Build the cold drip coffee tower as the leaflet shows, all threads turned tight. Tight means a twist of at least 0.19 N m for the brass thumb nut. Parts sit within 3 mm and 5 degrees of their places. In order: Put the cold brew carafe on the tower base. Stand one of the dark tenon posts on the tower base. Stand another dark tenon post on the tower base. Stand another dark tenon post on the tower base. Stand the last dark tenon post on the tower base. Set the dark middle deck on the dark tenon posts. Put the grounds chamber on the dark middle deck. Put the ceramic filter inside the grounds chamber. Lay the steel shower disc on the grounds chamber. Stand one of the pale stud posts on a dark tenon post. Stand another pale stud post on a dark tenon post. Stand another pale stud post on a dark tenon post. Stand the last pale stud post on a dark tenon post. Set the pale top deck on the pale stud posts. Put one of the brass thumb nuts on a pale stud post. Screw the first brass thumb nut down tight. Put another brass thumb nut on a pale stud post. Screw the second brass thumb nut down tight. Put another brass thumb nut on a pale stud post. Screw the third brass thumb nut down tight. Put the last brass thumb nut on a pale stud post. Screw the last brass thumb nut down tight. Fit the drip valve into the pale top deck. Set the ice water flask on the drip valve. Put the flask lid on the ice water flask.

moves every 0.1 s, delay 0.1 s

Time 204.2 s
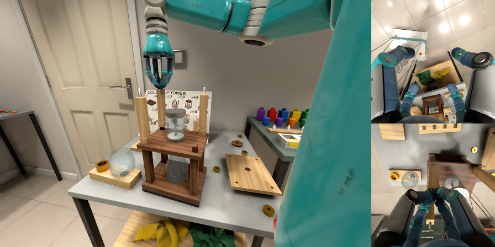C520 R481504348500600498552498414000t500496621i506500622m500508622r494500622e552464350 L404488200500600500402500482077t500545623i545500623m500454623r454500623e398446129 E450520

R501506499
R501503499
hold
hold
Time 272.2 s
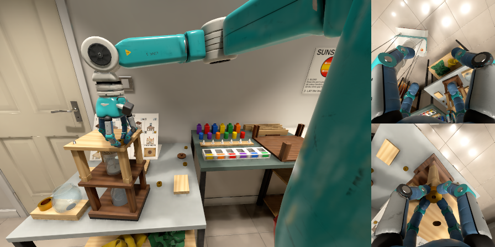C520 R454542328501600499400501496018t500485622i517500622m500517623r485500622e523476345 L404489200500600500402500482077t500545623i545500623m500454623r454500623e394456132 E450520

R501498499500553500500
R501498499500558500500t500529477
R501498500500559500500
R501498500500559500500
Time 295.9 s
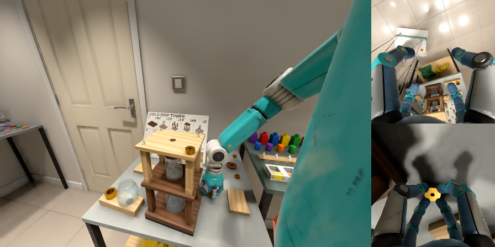C520 R528616347499600500600501502020t500482623i517500623m500515622r484500623e574507341 L404488200500600500402500482077t500545623i545500623m500454623r454500623e394456132 E450520

R501498500i459500462m500461464r539500464
R501495499t500523482i461500464m500467468r539500463
R501487499
R500475500t500524481m500466467r538500464e503481506
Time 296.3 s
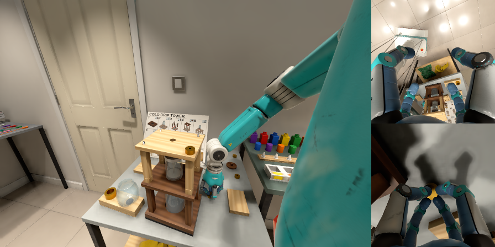C520 R529614347499600500600501502008t500488620i515500622m500509619r486500622e575506341 L404488200500600500402500482077t500545623i545500623m500454623r454500623e394456132 E450520

R500466499e507474506
R500455500
R501448500
R500441500
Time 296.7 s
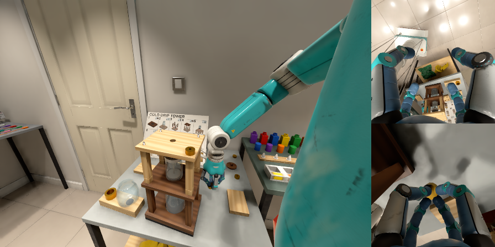C520 R528599347499600500600501502008t500487620i514500622m500508620r486500622e578496343 L404489200500600500402500482077t500545623i545500623m500454623r454500623e394456132 E450520

R500437499
R501436499
R501435500
R501436499
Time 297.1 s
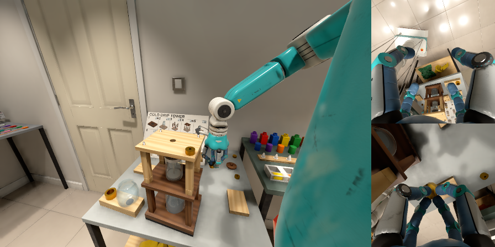C520 R529572347499600500600501502008t500487620i514500622m500508620r486500622e586478343 L404489200500600500402500482077t500545623i545500623m500454623r454500623e394456132 E450520

R500436499
R500437500
R500437500500499500500
R495443497500493500500
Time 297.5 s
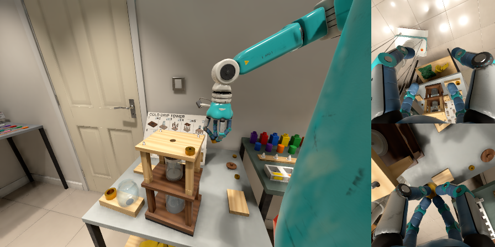C520 R529545347499600500600501502008t500486620i514500622m500508619r486500622e592461338 L404489200500600500402500482077t500545623i545500623m500454623r454500623e394456132 E450520

R489450495500486499500
R483467494500476499500
R478481494500467500500
R476491493500462500500
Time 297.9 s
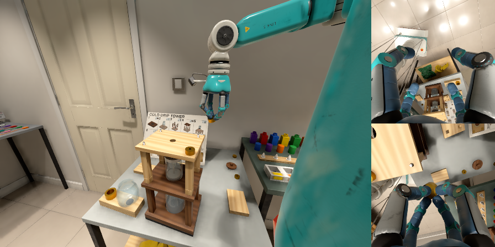C520 R523528345500600501596500529008t500486620i514500622m500508619r487500622e593456336 L404489200500600500402500482077t500545623i545500623m500454623r454500623e394456132 E450520

R475495492500461500500e479509514
R475497491500461499500e476511515
R474497491500461500500e476512514
R475498491500462500500e475513513
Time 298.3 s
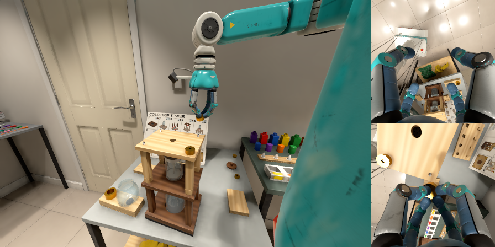C520 R512526342500600500564500577008t500486621i514500622m500508619r487500622e585460342 L404489200500600500402500482077t500545623i545500623m500454623r454500623e394456132 E450520

R475498491501462500500e474510511
R475498491501462500500
R474497491500461500500
R474497491500461500500
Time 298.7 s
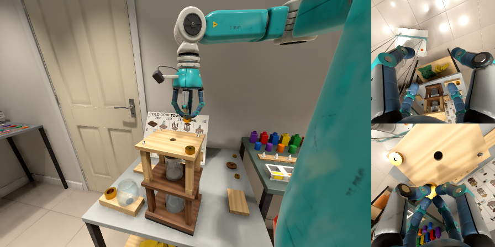C520 R501525338500600500512500599008t500486621i514500622m500508619r487500622e574464347 L404488200500600500402500482077t500545623i545500623m500454623r454500623e394456132 E450520

R475498491500461500500
R475497490500462500500
R475497491500462501500
R475497491501462501500
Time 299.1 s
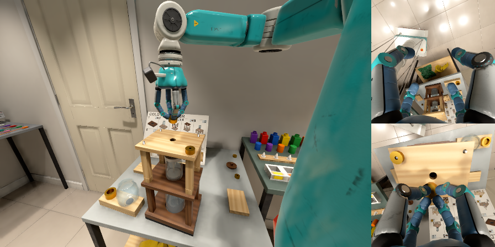C520 R490524334500600500456500590008t500486621i514500622m500508619r487500622e561469350 L404488200500600500402500482077t500545623i545500623m500454623r454500623e394455132 E450520

R475498491501461500500
R476498491500461500500
R478498492500461500500
R481499494501463500500
